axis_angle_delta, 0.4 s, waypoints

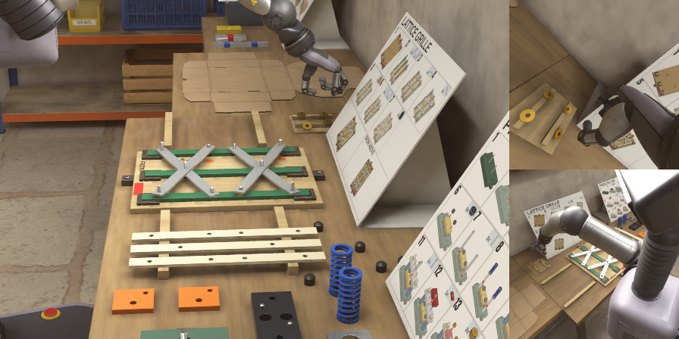R 642 -204 82, 1 3 -100, 93 -36 0, 18, tips 14 18 91, 14 61 92, 6 36 62, -9 34 55. Base. Camera -46 -1701 628, 31 86 -40, 94 -33 1

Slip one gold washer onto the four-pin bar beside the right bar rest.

position: 2.0 1.7 -3.5; rotation: -0.25 0.03 0.97 6.4; gripper: 1.8; thumb: 0.0 0.0 0.0; index: -0.1 0.0 0.0; middle: 0.0 0.0 0.0; ring: 0.0 0.0 0.0
base: 0.0 0.0 0.0
